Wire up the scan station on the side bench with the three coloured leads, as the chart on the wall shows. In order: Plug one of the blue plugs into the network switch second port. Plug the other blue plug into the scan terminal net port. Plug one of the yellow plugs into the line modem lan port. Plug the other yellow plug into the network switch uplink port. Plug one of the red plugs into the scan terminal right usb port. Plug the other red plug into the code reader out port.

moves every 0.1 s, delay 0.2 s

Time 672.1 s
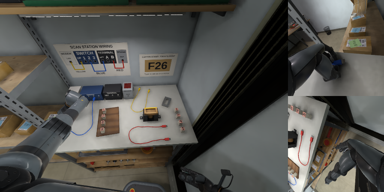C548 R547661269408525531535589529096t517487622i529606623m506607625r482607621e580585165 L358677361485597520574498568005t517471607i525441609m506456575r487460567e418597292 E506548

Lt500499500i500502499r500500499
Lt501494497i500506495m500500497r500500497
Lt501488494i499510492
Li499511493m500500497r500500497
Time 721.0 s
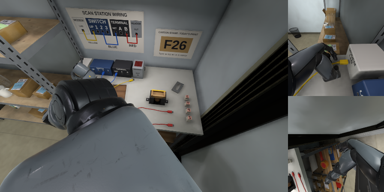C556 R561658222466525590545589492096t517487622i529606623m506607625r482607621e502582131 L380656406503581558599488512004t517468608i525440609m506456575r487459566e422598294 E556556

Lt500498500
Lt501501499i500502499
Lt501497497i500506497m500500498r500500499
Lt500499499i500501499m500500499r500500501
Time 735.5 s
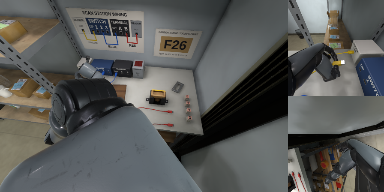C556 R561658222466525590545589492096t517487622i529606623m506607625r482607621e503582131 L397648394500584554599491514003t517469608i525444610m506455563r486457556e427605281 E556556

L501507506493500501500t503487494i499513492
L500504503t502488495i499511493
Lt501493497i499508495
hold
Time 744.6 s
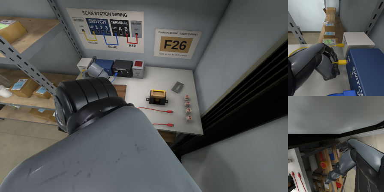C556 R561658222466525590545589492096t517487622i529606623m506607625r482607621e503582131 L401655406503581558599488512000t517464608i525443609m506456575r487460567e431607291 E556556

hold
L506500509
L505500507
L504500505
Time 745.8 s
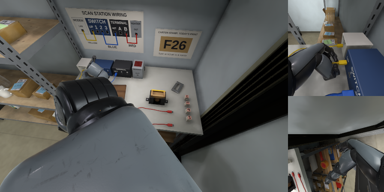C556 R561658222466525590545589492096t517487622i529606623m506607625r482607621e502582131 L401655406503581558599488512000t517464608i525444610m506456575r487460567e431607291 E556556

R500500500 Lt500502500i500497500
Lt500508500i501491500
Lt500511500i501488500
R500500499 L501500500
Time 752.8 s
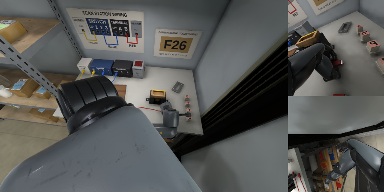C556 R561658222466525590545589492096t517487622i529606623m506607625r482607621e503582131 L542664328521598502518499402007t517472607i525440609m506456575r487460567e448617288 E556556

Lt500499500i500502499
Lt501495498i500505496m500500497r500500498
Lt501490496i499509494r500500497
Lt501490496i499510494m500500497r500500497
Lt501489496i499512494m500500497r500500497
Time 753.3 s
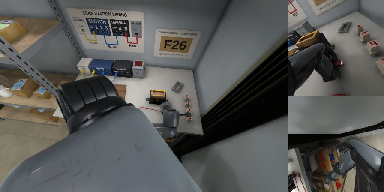C556 R561658222466525590545589492096t517487622i529606623m506607625r482607621e502582131 L542664328521598503518499402005t518470607i525442609m506456574r487460567e448617288 E556556

Lm500500497r500500497
Lm500500497r500500497
Lt501488496m500500497r500500497
hold
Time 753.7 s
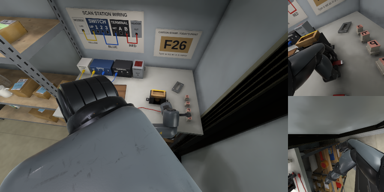C556 R561658222466525590545589492096t517487622i529606623m506607625r482607621e502582131 L542664328521598503518499402004t518470607i525442609m506456570r487460562e448617288 E556556

L500501500m500500497r500499497
L500494500e499499504
L500485499m500500497
L501474498t501492497i499509495m500499498r500499499
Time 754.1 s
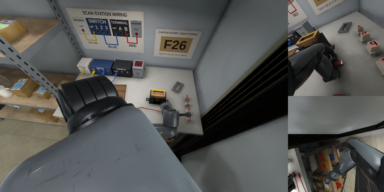C556 R561658222466525590545589492096t517487622i529606623m506607625r482607621e502582131 L542664328521598503518499402004t517470607i525442609m506456567r487460559e448617288 E556556

L501467497t501496498i500506496m500499498r500499499
L499463498500498498500r500499499
L495463501500495496500t501495498r500499499e501501498
L489463506500490494500i500505497e498500496
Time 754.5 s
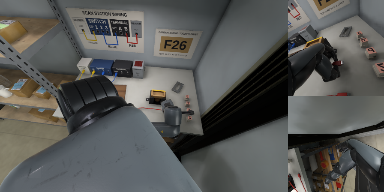C556 R561658222466525590545589492096t517487622i529606623m506607625r482607621e502582131 L543652327522598503518499402004t517470607i525443609m506455563r487458557e449617287 E556556

L484464510500487491500t501494498i499507497e495499491
L480470514501485490500t501493498i499508496
L477477516502484490500t501491497i499509495
L475485518503484491500t502490496i499510494
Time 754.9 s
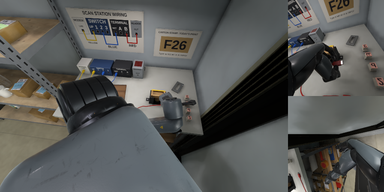C556 R561658222466525590545589492096t517487622i529606623m506607625r482607621e502582131 L538636330532594507533496406004t517470607i525443609m506455563r486457556e446617284 E556556

L473492521504484492500t502491497i499509495
L473497523504484492500t502493497i500508495e484492487
L472500524504484492500t501495498i499505497e485492488
L471501524504484492500e488493486
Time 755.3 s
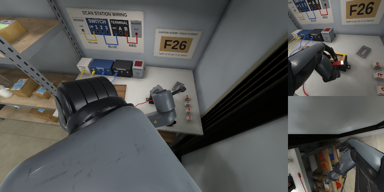C556 R561658222466525590545589492096t517487622i529606623m506607625r482607621e502582131 L528630338541589518552494415004t517470607i525443609m506455563r486457556e442615279 E556556

L472501524504484492500i499506496e492495485
L472502524505483492500e496496487
L471503524505483494500e499498489
L469506525504482495500i500505497e502500491
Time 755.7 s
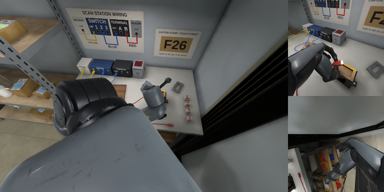C556 R561658222466525590545589492096t517487622i529606623m506607625r482607621e502582131 L516630349546582534570490429004t517470607i525443609m506455563r486457556e437612273 E556556

L469508525503482496500i500506497e503501496
L468510525503482497500e502501503
L468511526502482498500t502493498i500507496e501502511
L468512527502481499500t502492497i499508495e504504513
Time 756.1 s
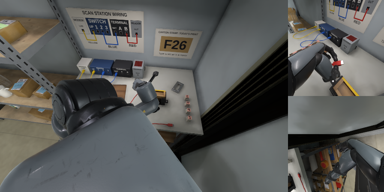C556 R561658222466525590545589492096t517487622i529606623m506607625r482607621e502582131 L503632361541576550585487449004t517470607i525443609m506455563r486457556e437611269 E556556

L468513526502481500500t502491496i499509494e510506511
L468514526500482501500t502489496i499511494e514508511
L469516525496482501500t502488495i499512493e516509515
L471519522493483502500e518509520
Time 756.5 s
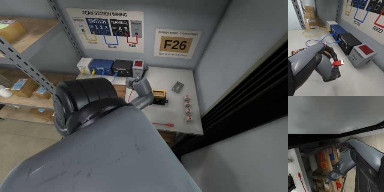C556 R561658222466525590545589492096t517487622i529606623m506607625r482607621e502582131 L488637373527574562596486475004t517470607i525443609m506455563r486457556e439613273 E556556

L473520520490485503500
L476520518488487503500e522509523
L480519516487489503500
L487516513488492503500
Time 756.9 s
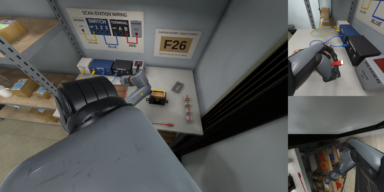C556 R561658222466525590545589492096t517487622i529606623m506607625r482607621e502582131 L474646383509580559599488501004t517470607i525443609m506455563r486457556e446617281 E556556

L493512511490496502500
L498510508492498501500
L500507506493499501500t501492497i499508495
L500503503t501495498i500505497
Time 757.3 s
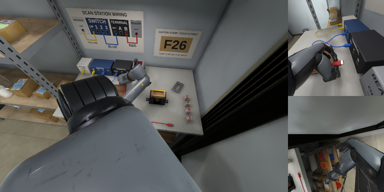C556 R561658222466525590545589492096t517487622i529606623m506607625r482607621e502582131 L467654389500590543599493515004t517470607i525443609m506455563r486457556e454618293 E556556

hold
hold
hold
hold
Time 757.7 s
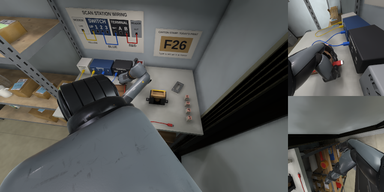C556 R561658222466525590545589492096t517487622i529606623m506607625r482607621e502582131 L467655390499592539599495516004t517470607i525443609m506455563r486457556e455618295 E556556

hold
L501500504497500500500
L502500508495500501500
L503499511493500501500
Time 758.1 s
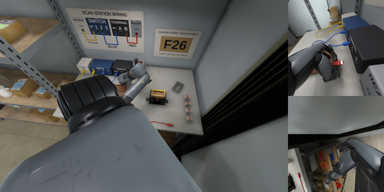C556 R561658222466525590545589492096t517487622i529606623m506607625r482607621e502582131 L467655391499593538599495516004t517470607i525443609m506455563r486457556e456618296 E556556

L502498513492500501500
L502498513491500501500
L502498512492500501500
L502498510495500501500
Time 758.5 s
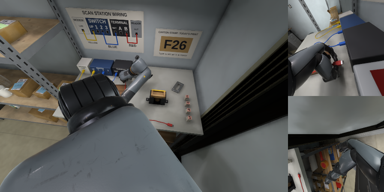C556 R561658222466525590545589492096t517487622i529606623m506607625r482607621e502582131 L468655395497596528599498516004t517470607i525443609m506455563r486457556e459617302 E556556

L502499508497500500500
L502499508
L501500506
L501500504
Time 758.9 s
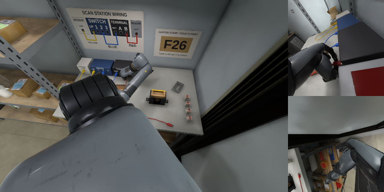C556 R561658222466525590545589492096t517487622i529606623m506607625r482607621e502582131 L469654400496598521599500517004t517470607i525443609m506455563r486457556e462615310 E556556

Lt502494498i500507496
Lt502493497i499508495
Lt502492497i499509495
Lt503490496i499510494
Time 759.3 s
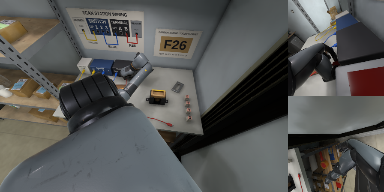C556 R561658222466525590545589492096t517487622i529606623m506607625r482607621e502582131 L469654400497598521599500517004t516469607i525443609m506455563r486457556e463615311 E556556

Lt503489496i499511494
Lt503486494i499513491
L501500503t504483492i499516489
L501500505i499517489
L502500506t505482492i499518489
L502500507
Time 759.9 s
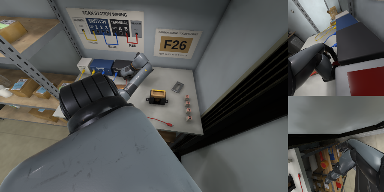C556 R561658222466525590545589492096t517487622i529606623m506607625r482607621e502582131 L469654401497598521599500517004t516469607i525443609m506455563r486457556e463615312 E556556

L502500507
L502500508
hold
hold
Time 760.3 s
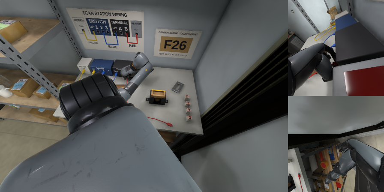C556 R561658222466525590545589492096t517487622i529606623m506607625r482607621e502582131 L469654402496598521599500517003t515468607i525443610m506455563r486457556e464614313 E556556

Li499519487
hold
hold
L501500503
L500501501t505487494i499515491
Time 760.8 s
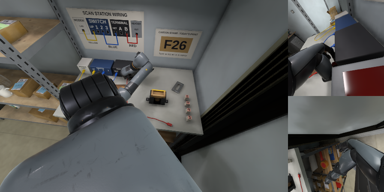C556 R561658222466525590545589492096t517487622i529606623m506607625r482607621e502582131 L469654402496598521599500517003t515468607i525443610m506455563r486457556e464614314 E556556

L500501500t502495498i500505497
Lt500501500i500499500
hold
Lt500502500i500498500
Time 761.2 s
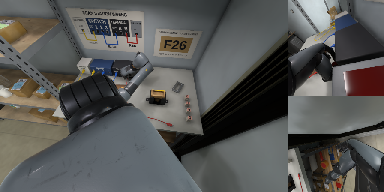C556 R561658222466525590545589492096t517487622i529606623m506607625r482607621e502582131 L469654402497598521599500517003t515468607i525442610m506455563r486457556e464614312 E556556

L500501501t500503500i500498500
Lt500504500i500496500
hold
Lt501499500i500497499m500501504r500501504
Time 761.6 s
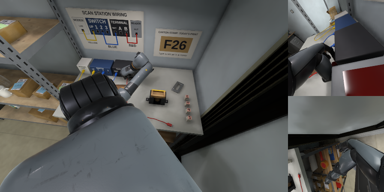C556 R561658222466525590545589492096t517487622i529606623m506607625r482607621e502582131 L469655402497598521599500516008t515471607i525439610m506455563r486457556e464614312 E556556

L500500498503500500500t502498500m500502507r500501505
L500500496506500500500m500501508r500500506
L499501494509501499500m500500506r500501505
L499502492512501498500m500499505r500501505e486505478
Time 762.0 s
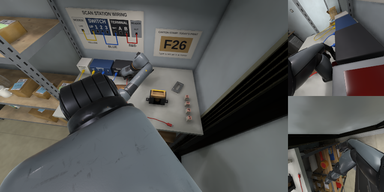C556 R561658222466525590545589492096t517487622i529606623m506607625r482607621e502582131 L469655401497597524599499516009t516472607i526436609m506457568r487458560e463615311 E556556

L499502492514501498500t501500500
L499502492515501498500m500500502r500501502
L500502492514501497500
L500502492513501497500
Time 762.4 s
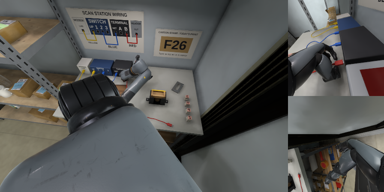C556 R561658222466525590545589492096t517487622i529606623m506607625r482607621e502582131 L469656398500590544599493514009t517472607i526436609m506456574r487459566e457618300 E556556

L500502494511501498500
L499501496507500499500
L500500498504500500500
hold
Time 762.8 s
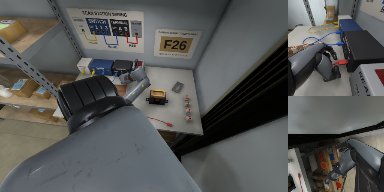C556 R561658222466525590545589492096t517487622i529606623m506607625r482607621e502582131 L469656396503582557599488511009t517471607i526436609m506456575r487460566e454618293 E556556

L500501500500500500500
Lt500498501i500503500
Lt500496501i500505500
Lt500496500i500505500
Li500505500
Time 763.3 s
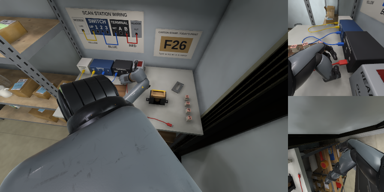C556 R561658222466525590545589492096t517487622i529606623m506607625r482607621e502582131 L469656396503581559599488511008t517471607i525436609m506456575r487460566e453618291 E556556

Lt500498500
Lt500498500
Lt500497500i500501500
Lt500500499i500502499
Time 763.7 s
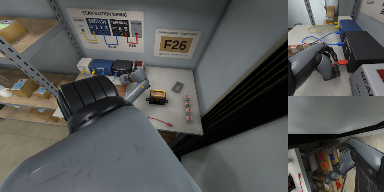C556 R561658222466525590545589492096t517487622i529606623m506607625r482607621e502582131 L469656396503581559599488511001t517467608i525443609m506456575r487460566e453618291 E556556

Lt501496498i500505498m500500498r500500498
L500499501t500499500i500501500m500499500r500500501
L501498503t500496499i500502499m500500499r500500499
L501498504t499498501i500498501m500500501r500500501
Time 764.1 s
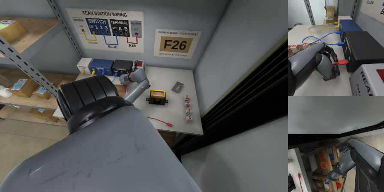C556 R561658222466525590545589492096t517487622i529606623m506607625r482607621e502582131 L469656396503581559599488511000t518465607i525445608m506456574r487460566e453618291 E556556

L501498505i500498501
Lt500499501i500498501
Li500498501
Lt501500500
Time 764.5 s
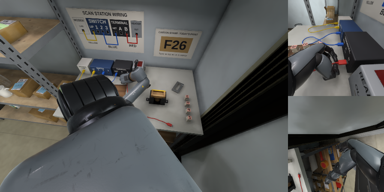C556 R561658222466525590545589492096t517487622i529606623m506607625r482607621e502582131 L469655397503581558599488511000t517463608i525444608m506456574r487460566e454618292 E556556

hold
hold
Li500500502
hold
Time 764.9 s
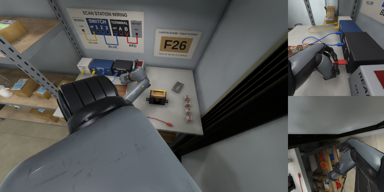C556 R561658222466525590545589492096t517487622i529606623m506607625r482607621e502582131 L469655397503581559599488511000t518463608i525443608m506456575r487460566e454618292 E556556

hold
hold
hold
hold
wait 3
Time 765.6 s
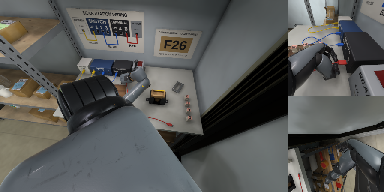C556 R561658222466525590545589492096t517487622i529606623m506607625r482607621e503582131 L469655397503581559599488511000t518463608i525444609m506456575r487460567e454618292 E556556

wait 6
Li500500502
hold
hold
hold
hold
hold
Li500499501
hold
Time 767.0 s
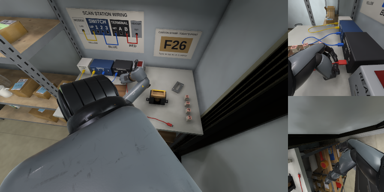C556 R561658222466525590545589492096t517487622i529606623m506607625r482607621e503582131 L469655397503581559599488511000t518463608i525444609m506456575r487460567e454618292 E556556

hold
hold
hold
hold
hold
Li500500501
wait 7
Li500499500
hold
hold
hold
hold
hold
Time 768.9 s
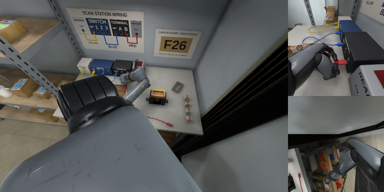C556 R561658222466525590545589492096t517487622i529606623m506607625r482607621e503582131 L469655397503581559599488511000t518463608i525443608m506456575r487460567e454618292 E556556

Li500500502
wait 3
Li500500501
hold
L503500506
L504499508
L504498510
L504499511
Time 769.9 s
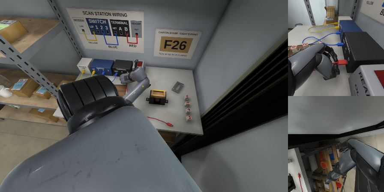C556 R561658222466525590545589492096t517487622i529606623m506607625r482607621e503582131 L470655397503581558599488512000t518463608i525444609m506456575r487460567e454619293 E556556

L503501509
hold
L503500506
L502500503
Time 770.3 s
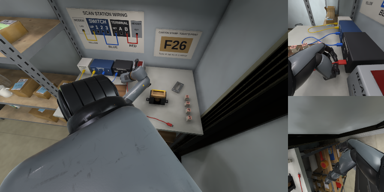C556 R561658222466525590545589492096t517487622i529606623m506607625r482607621e503582131 L470655399503581559599488512000t518463608i525443609m506456575r487460567e455619294 E556556

L501501501i500501502
L499502499
hold
Li500501500
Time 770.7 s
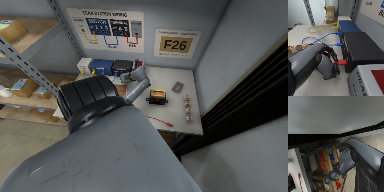C556 R561658222466525590545589492096t517487622i529606623m506607625r482607621e503582131 L470655398503581559599488511000t518463608i525443610m506456575r487460567e455619293 E556556

L501500500i500501499
hold
hold
Lt500502500i500500499
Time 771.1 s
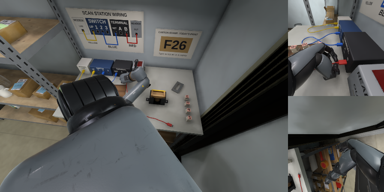C556 R561658222466525590545589492096t517487622i529606623m506607625r482607621e503582131 L470655397503581559599488511000t518463608i525443610m506456575r487460567e454618292 E556556

Lt500507500i501493499
Lt500512500i502487499
Li501488499
Li501494500
Li500499500
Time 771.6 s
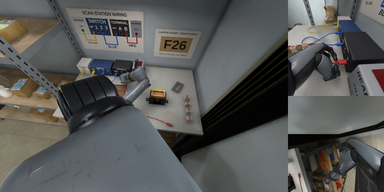C556 R561658222466525590545589492096t517487622i529606623m506607625r482607621e502582131 L470655397504581559599488511006t518469608i525437609m506456575r487460567e454619292 E556556

L500499499i500501500
L499493496e495499499
L499485492
L504475486499503500500
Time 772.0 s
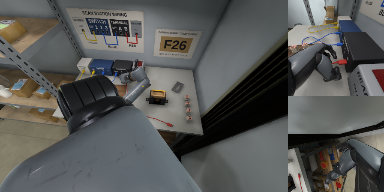C556 R561658222466525590545589492096t517487622i529606623m506607625r482607621e502582131 L470655397503581559599488511015t517475608i526431609m506456575r487460567e454619292 E556556

L510469480499508501500
L518473479498513501500
L525481480497516501500e488497491
L529485482497518501500e487496494
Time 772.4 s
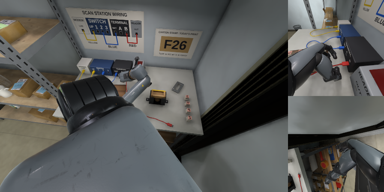C556 R561658222466525590545589492096t517487622i529606623m506607625r482607621e502582130 L472645391506581558599488505015t517475608i526432609m506456575r487460567e451618288 E556556

L529486483497519502500e489496495
L529485482497519502500e491496496
L529485481497518501500e492496498
L530487480497518501500e493497499
